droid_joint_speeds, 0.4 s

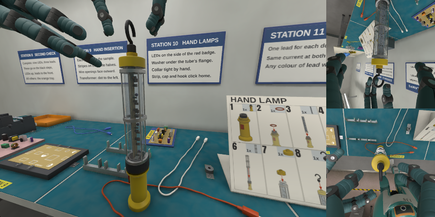R joints 136 30 -91 70 127 -92 164, 439 56 389, 3 -1 -100, -14 -99 1, 65, tips 0 -42 146, 12 40 146, -12 40 147. L joints 103 97 -87 126 -35 30 43, 416 129 335, 28 -82 -50, 95 32 -1, 126, tips 0 76 145, 12 -74 147, -12 -74 147. Torso joints 476. Base. Camera 201 -1 283, 98 -1 -20, -1 -100 0

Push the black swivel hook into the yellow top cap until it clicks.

[-0.05, 0.02, -0.01, 0.12, -0.04, 0.09, 0.05, 0.47, 0.000, 0.000, 0.000, 0.000, 0.000, 0.000, 0.000, 0.000, 0.000, 0.00, 0.00, 0.00, 0.00, 0.00, 0.00, 0.00, 0.00, 0.000, 0.000, 0.000, 0.000, 0.000, 0.000, 0.000, 0.000, 0.000, 0.000, 0.000, 0.000, 0.000]
